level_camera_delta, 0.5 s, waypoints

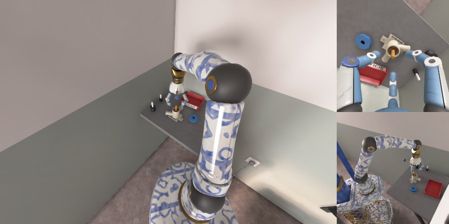R 50 503 535, 1 100 0, -82 0 58, 64, tips 0 -40 146, 35 20 146, -35 20 146. Base. Head -12 48. Camera 1438, 0 74 67, 100 0 0

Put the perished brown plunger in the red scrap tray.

R500522500500500500477t500512500i489494500m511493500 B500500500 E500499
